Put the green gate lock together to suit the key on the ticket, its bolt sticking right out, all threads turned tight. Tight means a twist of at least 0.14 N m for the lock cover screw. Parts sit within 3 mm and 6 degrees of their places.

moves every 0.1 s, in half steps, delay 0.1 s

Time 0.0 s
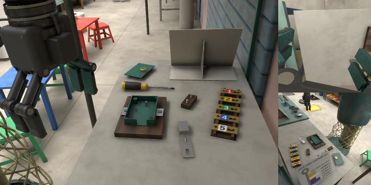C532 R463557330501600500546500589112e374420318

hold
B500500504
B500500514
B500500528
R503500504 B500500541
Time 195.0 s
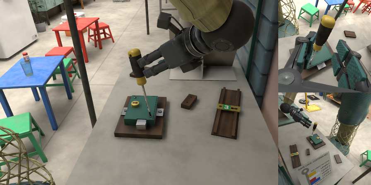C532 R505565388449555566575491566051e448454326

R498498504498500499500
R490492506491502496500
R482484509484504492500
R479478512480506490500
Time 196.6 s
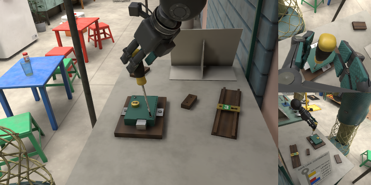C532 R495565397459574553578498563052e437438341

hold
R501500503494478504506
R504500506489456508510
R505502512487442509500
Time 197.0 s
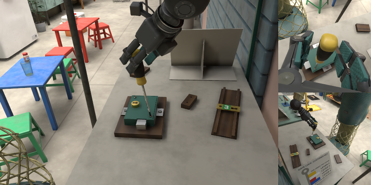C532 R495565397449574543567503575062e441441347

R504504511486434511500
R501502507486432511500
R500502509487432513500
R497502510487432513500
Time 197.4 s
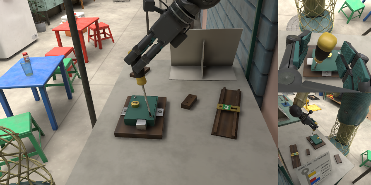C532 R496566398432573510528514595062e446447360

R497502510487434513500
R498500508487434513500
R496502507487432513500
R496502507487434513500
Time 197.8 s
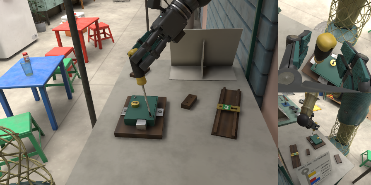C532 R496566400432563463472524593062e450455382

R494502508487436513500
R495502506490446511500
R496500504491456509500
R499500502496474504500
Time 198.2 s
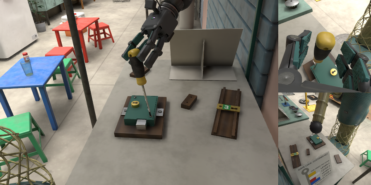C532 R495566401448553433435526571062e447457394

hold
hold
hold
R497500501
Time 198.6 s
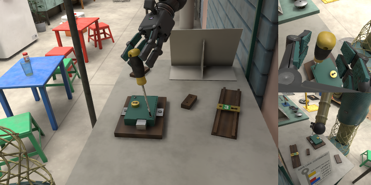C532 R495566401451553431432526569062e446457395

hold
R497500501
R497500501
hold
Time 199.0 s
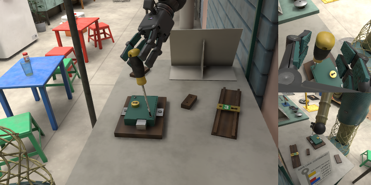C532 R495567401451553431432526569062e446457395

hold
hold
R505496498500500500484
R510492498
hold
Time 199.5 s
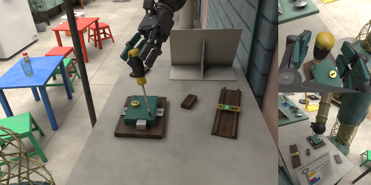C532 R495566401451553431432526569062e446457395

R501498498
R500498500500500500474
R500498500
R500500500
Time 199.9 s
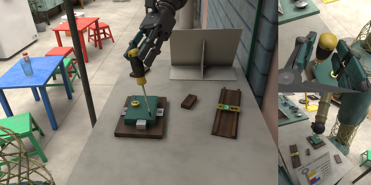C532 R496565401451553431432526569032e446457395

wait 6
R501502498
hold
hold
R500494500
R498484504
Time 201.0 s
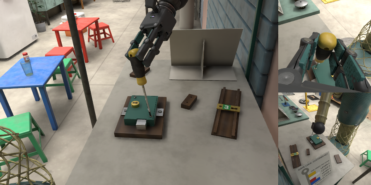C532 R496565401450553431432526569032e446457395

R495468506499500497500
R492464507496498494500
R496486503489496481500e480482513
R503516499481496466500e492494507
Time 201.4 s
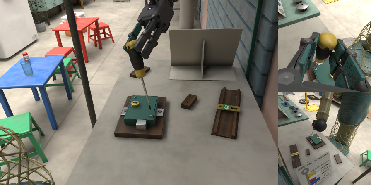C532 R495560402454553429433530567032e443453396

R508530497478494458500e501502503
R508534497478492455500e506508501
R508538502478492449500e511512496
R510542507483490445500e514516494
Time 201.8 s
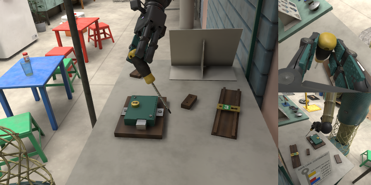C532 R497568402478551417448566555032e443454397

R511546514489488441500e519516489
R509548522495488437500e513516500
R506548532505488436500e513514497
R503548544515488438500e518516487
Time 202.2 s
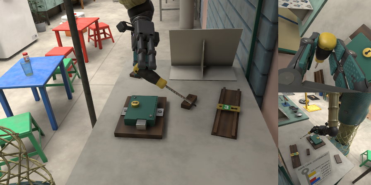C532 R499578406509550414480585548032e446458396

R500546554527490442500e505506498
R495546560536490446500e501502498
R485540571543492454500e507500481
R478536576549494464500e504494479
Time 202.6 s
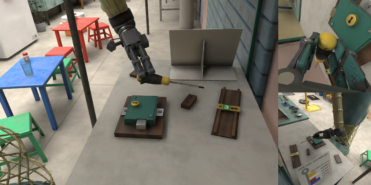C532 R499587418535558426507577563032e447459395

R472532573553496475500e497486483
R468528573554496482500e497484479
R462520573555498489500e502486470
R460516567552498495500e505488462
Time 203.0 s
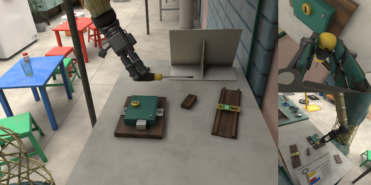C532 R493594435550573453517545588032e448457392

R456514565551498501500e511494456
R453516564549500504500e515502456
R460532549540500504500e522518473
R471552535530500504500e526532493
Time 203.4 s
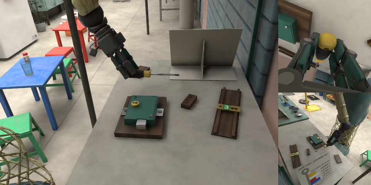C532 R484598449550585483517510598032e449456384

R484556519515500501500e523538507
R495546506504500500500e516532512
R500526500e509518509
Re504504502
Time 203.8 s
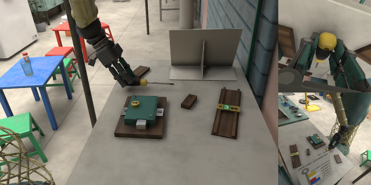C532 R481609453549587491517500599032e454463385

hold
hold
R500506500
R500514500
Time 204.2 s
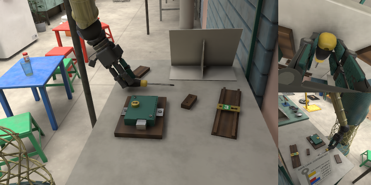C532 R481609453549587491517500599032e455464385

R500518500
R500514500
R498508499
R498502499
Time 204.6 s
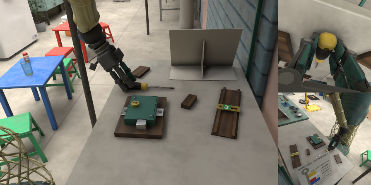C532 R481612453549586491517500599032e456466386

hold
hold
R500502500500500500514
hold
R500500500
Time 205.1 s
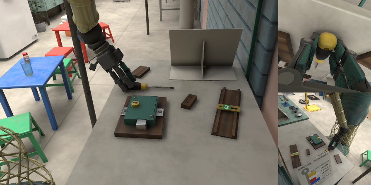C532 R481613453550586492516500599034e456467387

hold
R500484500
R500456500
R495430502
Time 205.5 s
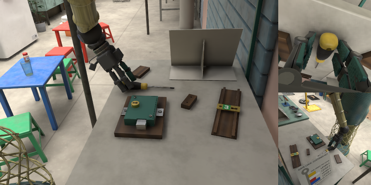C532 R481612453550586491516500599046e455466386

R485414508e471444468
R474408512e469444469
R464408518e462442477
R466418519
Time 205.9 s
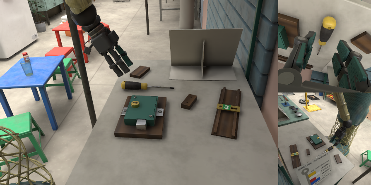C532 R478594454550586492516500599046e449454380

R473442513
R485468508
R496488504
hold
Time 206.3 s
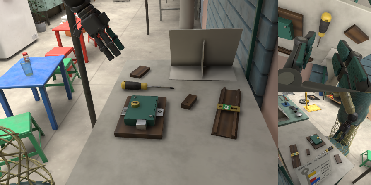C532 R472580457550586492516500599046e442445378

R500500500
hold
hold
hold
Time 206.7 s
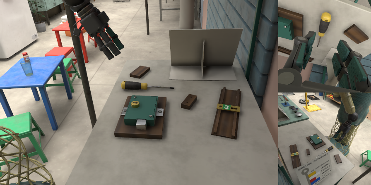C532 R472580457550586492516500599046e442445378

hold
hold
hold
hold
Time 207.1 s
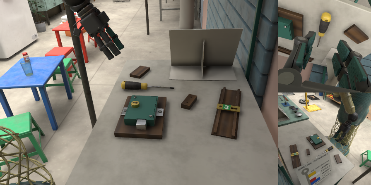C532 R472580457550586492516500599046e442445378

done
